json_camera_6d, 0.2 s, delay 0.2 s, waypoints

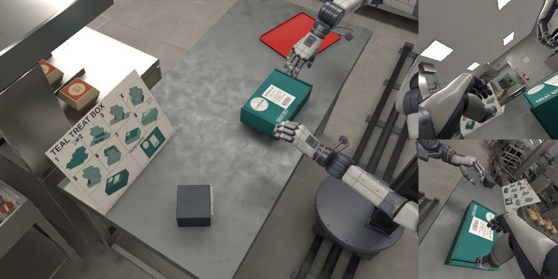R 354 -266 1409, -5 60 80, -75 50 -43, 77, tips 15 1 125, 21 92 125, 4 94 126, -13 93 122, -28 94 107. L 248 -25 1272, -71 -12 70, 41 74 54, 27, tips 15 -26 125, 21 -68 126, 4 -67 125, -13 -68 122, -27 -70 109. Base. Camera 2010, 0 -58 -81
{"right": {"position": [0.354, -0.266, 1.409], "rotation": [0.660, 0.620, -0.424, -0.750, 0.502, -0.432], "gripper": 0.077, "thumb": [0.015, 0.001, 0.125], "index": [0.021, 0.092, 0.125], "middle": [0.004, 0.094, 0.126], "ring": [-0.013, 0.093, 0.122], "little": [-0.028, 0.094, 0.107]}, "left": {"position": [0.248, -0.025, 1.272], "rotation": [0.577, -0.664, 0.476, 0.406, 0.739, 0.537], "gripper": 0.027, "thumb": [0.015, -0.026, 0.125], "index": [0.021, -0.068, 0.126], "middle": [0.004, -0.067, 0.125], "ring": [-0.013, -0.068, 0.122], "little": [-0.027, -0.070, 0.109]}, "base": [0.000, 0.000, 0.000]}

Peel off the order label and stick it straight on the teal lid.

{"right": {"position": [0.414, -0.361, 1.440], "rotation": [0.394, 0.751, -0.529, -0.910, 0.236, -0.341], "gripper": 0.077, "thumb": [0.015, 0.000, 0.125], "index": [0.021, 0.093, 0.125], "middle": [0.004, 0.093, 0.126], "ring": [-0.012, 0.093, 0.122], "little": [-0.028, 0.095, 0.107]}, "left": {"position": [0.249, -0.024, 1.272], "rotation": [0.569, -0.669, 0.479, 0.405, 0.735, 0.544], "gripper": 0.027, "thumb": [0.015, -0.026, 0.125], "index": [0.021, -0.068, 0.126], "middle": [0.004, -0.067, 0.125], "ring": [-0.013, -0.068, 0.121], "little": [-0.027, -0.070, 0.109]}, "base": [0.000, 0.000, 0.000]}
